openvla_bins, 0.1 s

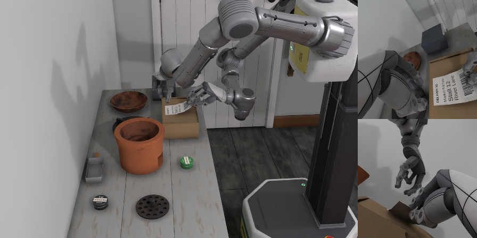R 48 -71 1655, -87 43 24, -49 -75 -44, 0, tips 17 42 134, 25 54 136, 6 56 135, -11 47 60. L -54 -88 1602, 0 84 55, 45 49 -75, 28, tips 15 -29 134, 26 -73 135, 7 -73 135, -11 -43 71. Base. Camera 912, -2 -85 -52

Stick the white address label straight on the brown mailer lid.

128 128 128 128 132 125 0 128 128 128 128 128 128 128 128 128 128 128 128 131 131 135 129 136 133 69 128 128 128 128 128 128 128 128 128 128 128 128 128 128 128
